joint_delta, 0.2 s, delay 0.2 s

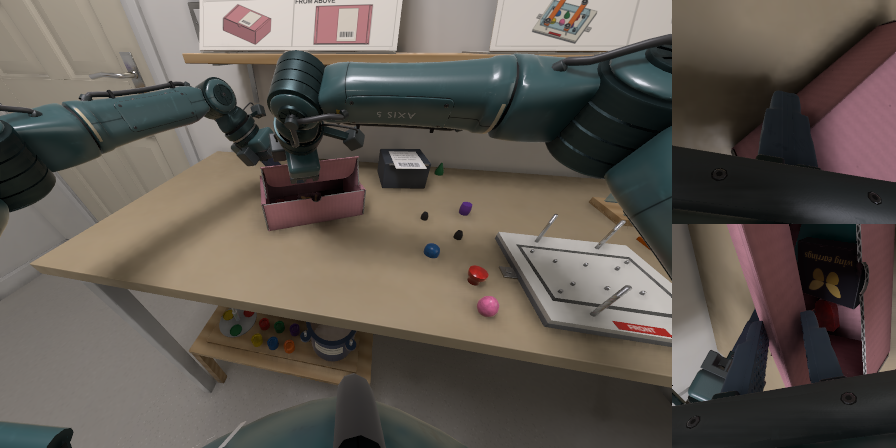R joints 113 3 -95 85 -105 71 -22, 536 111 114, 64 21 -74, -70 -25 -67, 28. L joints 107 35 -104 63 122 -68 -1, 631 179 52, 24 -45 -86, -45 -84 31, 0. Torso joints 148. Base. Camera 115 6 309, 79 6 -62, 7 -100 0

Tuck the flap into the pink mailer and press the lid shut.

R488494501489532518484510 L500500500502500501501501
